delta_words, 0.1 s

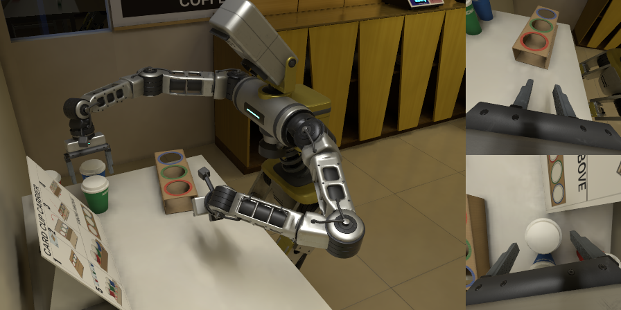R -427 726 1120, 10 98 -15, -85 0 -53, 102. L -72 758 1004, -26 63 73, 95 1 32, 40. Base. Camera 854, 0 50 86, 100 0 0

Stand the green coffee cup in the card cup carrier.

R right 2 down 28 near 5 tipaway 0 L right 0 B500500500
